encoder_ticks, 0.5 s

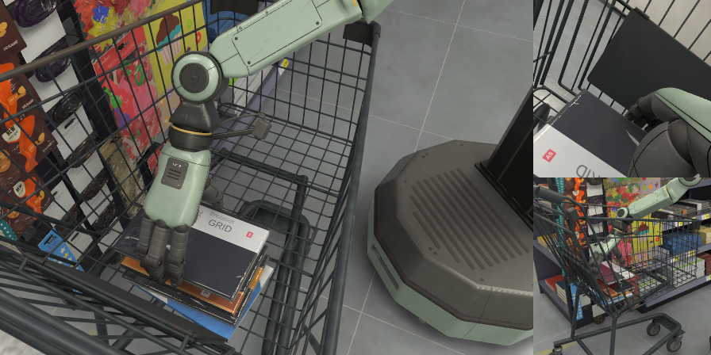R joints 7 50 14 42 -49 -76, 768 35 600, -2 4 -100, 70 72 1, 115, tips 19 -20 143, 28 132 145, 5 133 145, -16 131 144. Torso joints 526. Camera 793 431 1227, -22 -59 -78, -94 35 0
2127,2620,2203,2528,1491,1183,115,19,-20,143,28,132,145,5,133,145,-16,131,144,526

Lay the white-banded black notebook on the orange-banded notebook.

2127,2577,2312,2493,1443,1238,115,17,-11,145,28,121,148,5,132,145,-16,124,145,469
